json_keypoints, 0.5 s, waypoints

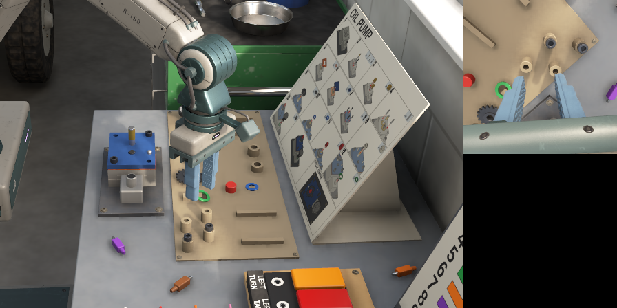R 522 -334 82, -1 1 -100, -66 -75 0, 33. Base. Camera 431 -1311 766, 12 84 -53, 99 -11 5
{"arm": {"points": [523.6, -334.4, 202.0, 540.0, -313.9, 81.9, 504.7, -353.7, 82.1]}, "base": [0.0, 0.0, 0.000]}

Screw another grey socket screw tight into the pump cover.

{"arm": {"points": [536.4, -368.8, 181.9, 544.9, -343.5, 62.0, 526.5, -393.5, 61.9]}}
